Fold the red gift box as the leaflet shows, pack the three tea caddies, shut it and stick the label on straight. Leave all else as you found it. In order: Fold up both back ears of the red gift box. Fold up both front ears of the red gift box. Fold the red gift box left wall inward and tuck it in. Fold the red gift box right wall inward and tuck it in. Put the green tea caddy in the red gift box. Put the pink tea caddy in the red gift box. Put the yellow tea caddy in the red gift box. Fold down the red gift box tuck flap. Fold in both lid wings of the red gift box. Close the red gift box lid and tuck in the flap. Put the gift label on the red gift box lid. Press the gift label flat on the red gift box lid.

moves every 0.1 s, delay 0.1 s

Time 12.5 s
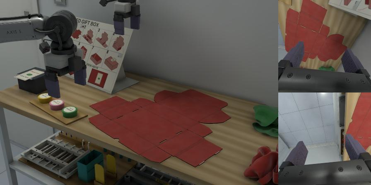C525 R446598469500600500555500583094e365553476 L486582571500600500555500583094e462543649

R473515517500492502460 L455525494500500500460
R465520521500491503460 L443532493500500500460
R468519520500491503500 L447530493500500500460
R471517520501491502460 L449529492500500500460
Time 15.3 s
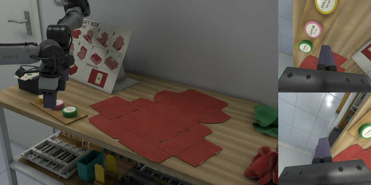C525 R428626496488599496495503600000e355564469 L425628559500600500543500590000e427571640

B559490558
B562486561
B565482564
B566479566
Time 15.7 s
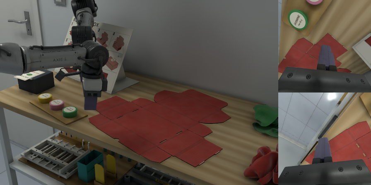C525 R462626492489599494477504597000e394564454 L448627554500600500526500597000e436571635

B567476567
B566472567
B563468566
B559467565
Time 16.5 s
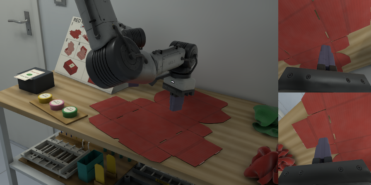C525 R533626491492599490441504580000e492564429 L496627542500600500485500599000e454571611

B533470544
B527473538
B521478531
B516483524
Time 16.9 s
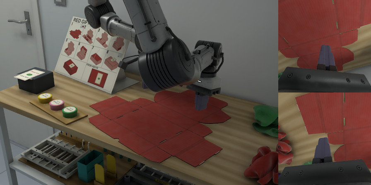C525 R549626492493599489432504573000e512564427 L506627538500600500475500597000e456571604

B511488517
B506493509
hold
hold
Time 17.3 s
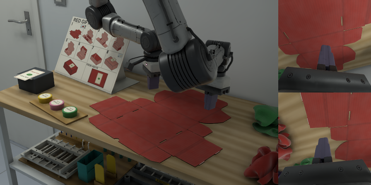C525 R554626493494599489429503570000e523564426 L510627537500600500470500596000e458571600

hold
hold
hold
R501509501 L492508511500497501500
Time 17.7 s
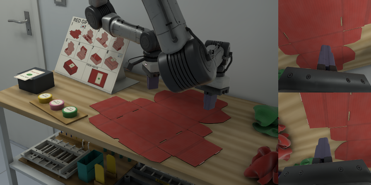C525 R554626493494599489429503570000e523564426 L510627538500600500471500596000e458571600

R502518501500499500500 L485517522499494502500
R501522503 L481521528499492503500
R502521502 L482520526499492503500
R503520500 L483520525500492503500
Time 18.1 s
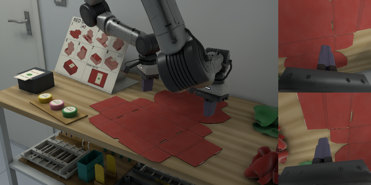C525 R555634494494599489429503570000e522566429 L503635548496600499461500592000e450569606

R502521501500499500500 L482520526500492503500
R501521502 L482520526499492503500
R502521502500499500500 L482520526499493503500
R503520501 L482520526499493503500e489492513
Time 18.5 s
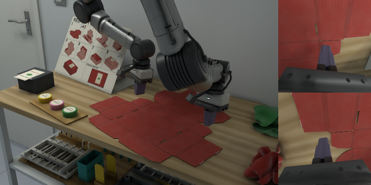C525 R556643494494599489428503569000e522567432 L497643558492600498451498587000e445567609

R503520501 L483519525499492502500
R502521502500499500500 L483519525499492502500
R501520501 L483519524500493503500
R501515500 L490514515500496502500
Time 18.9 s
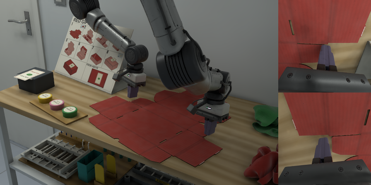C525 R557653495494599488427503568000e522569439 L488653570488599495441497580000e439563615

R501509500 L497509505
R501506500 L500507499
R500506500 L500507499
hold
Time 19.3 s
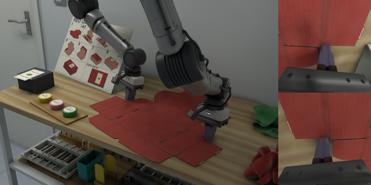C525 R557656495494599488427503568000e522569441 L488656572488599495440497580000e439564614

R499504500
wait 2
R496502504 L503502496
R493500507501499499500 L505500493501499499500
R492500508506499495500 L506500492504500494500
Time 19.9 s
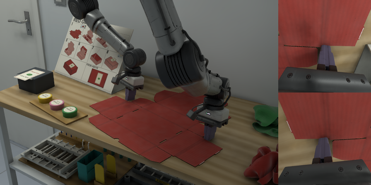C525 R557656495494599489427504568000e522569440 L488656571488599496440496580000e439564614

R497499502511499490500 L502499496509501489500
R497498502514499488500 L502498496511501485500
R496497502515499487500 L502497496511501483500
R496497503516499487500 L503497496511501483500e486501490
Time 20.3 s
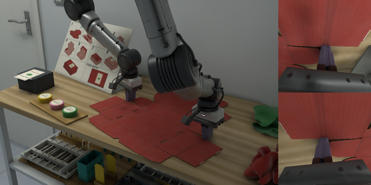C525 R556655496512599506427505568000e515569431 L489655570508599511439496579000e433565610

R496497504517499489500 L504497495510501483500
R496497505516503496500 L505497495503498484500
R494496506516506504500 L505497493495494485500
R494496506515506510500 L506496494489494486500
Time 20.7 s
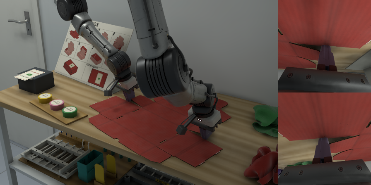C525 R555654497522595524430498571000e510569425 L489654570526595519436502577000e428565607

R494496505514504513500 L505495494486495486500
R495497505514503514500 L505495495485497486500
R494497505515502514500 L505495495485498486500
R494497505515501515500 L505495495485499486500
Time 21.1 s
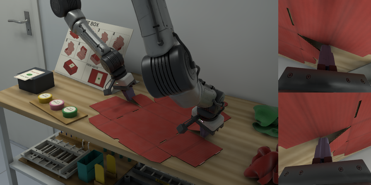C525 R554652498506589545438467572000e515565420 L490652569545589501434533568000e420561609

R493495506513500515500 L506494493485500487500e490494503
R489490511507496513500 L511489488486504493500
R483485517501491512500 L516484483488508500500
R485483519494490510500 L518483484490510506500
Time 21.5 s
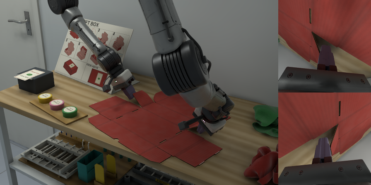C525 R551649501489583555443449565000e519563419 L492649565554583484441551562000e418559612

R485486517489491508500e518497513 L517485484492509511500
R484491517488492507500 L516490483494509514500
R484495517488493507500 L517495482494508514500
R483500518490495503500 L517500482498505510500
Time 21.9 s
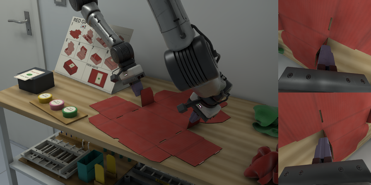C525 R543644509470588538441452565000e527563427 L501644556534588467441548565000e442557624

R483505518493498497500 L516504483503502507500
R483510515493500494500 L513509482506501507500
R486513513492500493500 L513513485508500508500e526514481
R490516512491500492500 L512516489509500509500
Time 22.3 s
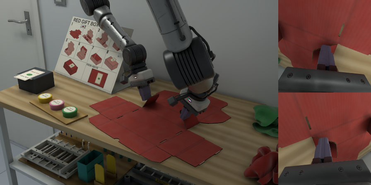C525 R537646516475593528438463569000e526566433 L506646550525593472438538569000e450561620

R492517509490500491500 L510517491509500509500
R494515506491500491500 L505515494509500509500
R496511504492500492500 L503511496509500508500
R498508501494500494500 L501508498507500506500
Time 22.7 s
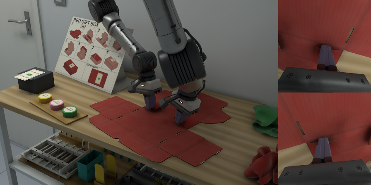C525 R534653519488598513434483573000e522569444 L510654547512598487434517573000e461567609

R500504500496500496500 L500504500504500503500
R502493498500500500500 L498493502500500500500
R504482495503500503500 L495482505497500497500
R510475489503500503500 L490475511497500497500
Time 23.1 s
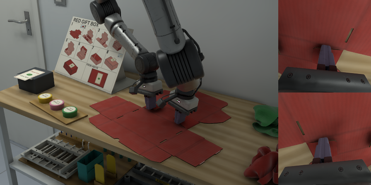C525 R535652519490599511434485573000e522570444 L509652547510599489434515573000e462568608

R515475484 L485476517e485486527
R521481478 L480481522e484484527
R523488474500500500500 L475488523e481484525
R519495466499501498500 L466495520502499501500
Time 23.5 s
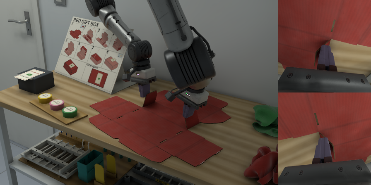C525 R543642510489599513434483573000e527564431 L501642556512598487434517573000e453560622

R510501459498502495500 L459500513505498502500
R495505455498502494500 L456505498506497502500
R484506458498502494500 L457507486506497501500
R478507460498503494500e483491468 L459507480506497501500e479508482
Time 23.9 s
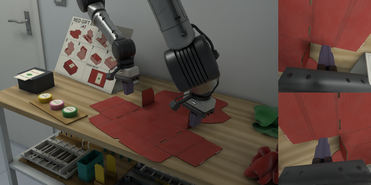C525 R542643492497599510435490575000e523561417 L483643557510599495431510572000e441560621

R475507461498503494500 L460507478507497502500e482509479
R475507461498502494500 L461507477507498502500e482510477
R474508461498502494500 L459507476506498502500e480509476
R474508462498503493500 L459507477506498502500e480508475
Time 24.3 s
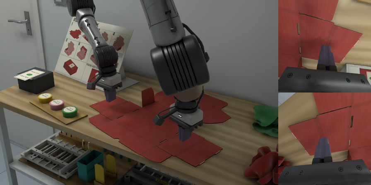C525 R531646475506600507437498578000e514556404 L465646547507600506428502570000e433564612

R477506465498503494500 L463506479506498501500e482507475
R486504477 L477504486504498501500
hold
R501500502500500499500
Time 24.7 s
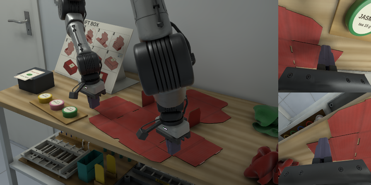C525 R524648465512599505440503580000e508554398 L455648541506599512426497568000e428565605

hold
hold
L500500500
hold
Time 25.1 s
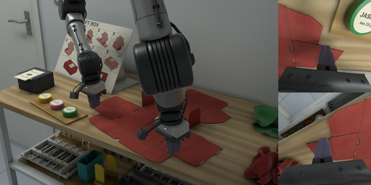C525 R524648465512599505440504580000e508554398 L455648542506599512426496568000e428565605

hold
R501500501 L500500501
R501500501
hold
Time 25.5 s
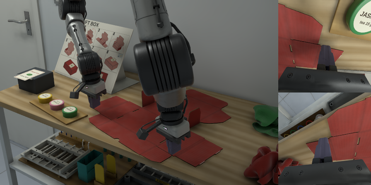C525 R524648465512599505440504580000e508554398 L455648542506599512426496568000e428565605

hold
R499512500 L501512499
R499523501 L502523499
R499520502 L501519499
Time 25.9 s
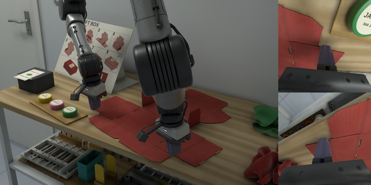C525 R524652466512599505440504580000e508555399 L455652542506599512426496568000e428566605

R499510501 L501509499
R497503503 L503504497
R495500504499500501500 L505501495499500501500
R496500504495500507500 L504500495493500505500
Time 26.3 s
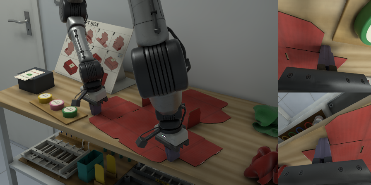C525 R523656467512599505440504580000e506557402 L456656541506599511427496568000e429567602

R498499503491501513500 L503499497488500510500e512498514
R499498504489501515500 L504498499486499512500
R497497504488501516500 L504497498485499512500
R496497504488501517500 L504497497484499512500
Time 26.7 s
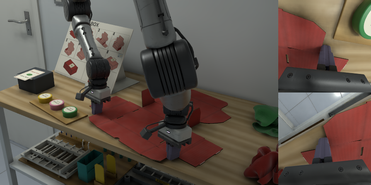C525 R523655467495599491439504579000e511559407 L456655541490599496427495568000e433567606

R495497504491500517500 L504497496483499511500
R495497505498497516500 L505497495484502504500
R494497506505494515500 L506497494485506496500
R494496506510494514500 L506496494485506490500
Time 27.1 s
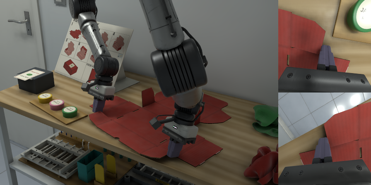C525 R523654467474595481436497577000e517561413 L456654540479595476429502571000e437565612

R494496506514496514500 L506495494485504487500e498491514
R495496505515497514500 L505495495485503486500
R495497505515498513500 L505495495485502485500
R495497505515499513500 L505496494485501485500
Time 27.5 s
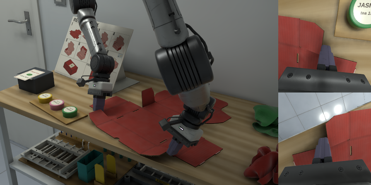C525 R522652468457590497434471569000e519559411 L457652539492590457437529572000e437561618

R494495507516500513500 L506495493487500486500
R489490512514504507500 L511488488492496487500
R484485516512508500500 L516484484499492488500
R483485516509509493500 L514484482506491490500
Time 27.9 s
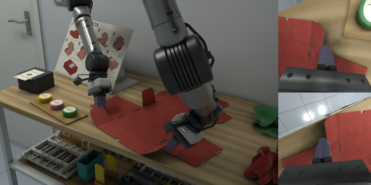C525 R518648473447583519442448563000e517557407 L462648535514583445443552564000e428559618

R485487515507509489500 L514486482511491492500
R485491518507509487500 L517490483513491492500
R483495518506508487500 L518495482513492493500
R482500518502505490500 L517500482510495498500
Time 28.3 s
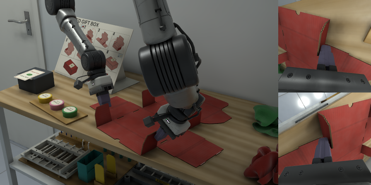C525 R511644480466588533441453565000e508556401 L468644527529588462441548565000e413561602

R484504518498502493500 L517505483508498502500
R486509518494500494500 L517510486508499505500e517515477
R487513514492499493500 L513513486508500507500
R489517511491500492500 L510516489509500509500
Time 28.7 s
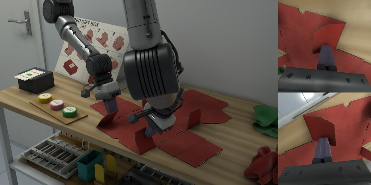C525 R506646487475593528438462569000e503560405 L474647521526593472438538569000e416566593

R490517509490500491500 L508517490509500509500
R494515506490500491500 L506514493509500509500
R497511504492500492500 L503511496508500508500
R499508501494500494500e496506510 L502508498506500506500
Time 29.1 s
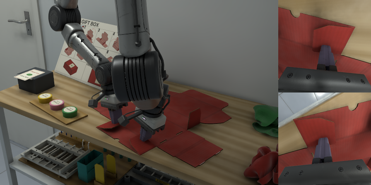C525 R502654490488598513434482573000e495567415 L477654517512598487434518573000e426572580

R499504500496500496500 L500504500504500504500
R501494498500500500500 L499493502500500500500
R504483495503500503500 L496482505497500497500
R510475489503500503500 L490476511497500497500
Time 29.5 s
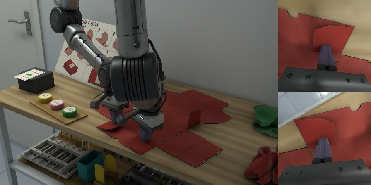C525 R503651490490599512434484573000e496566413 L477650518510599488434516573000e424571581

R516475484 L484475516e481489524
R521481479 L480480521e481487527
R523484477500500500540 L477488526e481485528
R518476486499500499540 L472496535502499502500e481482529
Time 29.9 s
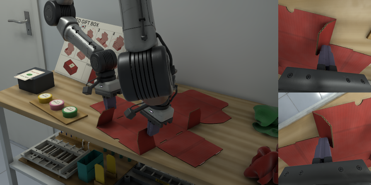C525 R511642481489599513434483573000e501559404 L469642527511598487434517573000e416566592

R511467502498500498540 L471501543504497503500e483481531
R502475524497500498540 L478505549504497504500
R497490540497500497540 L486508552504497504500
R493499548497500497540 L491510554504497504500
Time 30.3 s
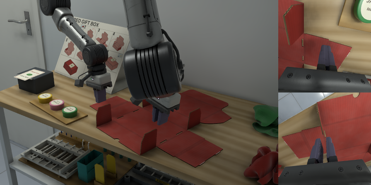C525 R513632489492599509434488574021e503562408 L460644547507600493430510571000e411558606

R492501548497500497540 L491510553504497504500
R492503547497500497540 L493510553504497504500e505485529
R491506545497500498538 L494509549504498504500e507486526
R490517539497500498500 L497506531
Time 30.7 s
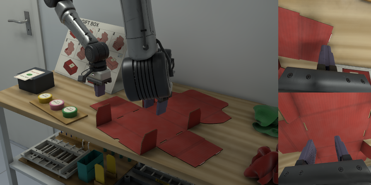C525 R510634509496600504433494574057e501571428 L457648570501600499427501568000e413552618

R489528531497500497500 L498502510501499501500
R487537521497500497500e493509533
R488540515498500497500 L500500499
R494534508
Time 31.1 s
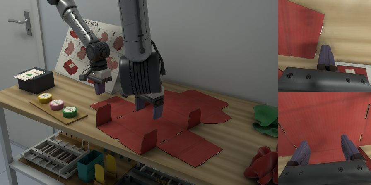C525 R505646519499600500433499574077e498575440 L456649573500600500426500568000e413551619

R497524502
R500516499
R500510499
R500505499
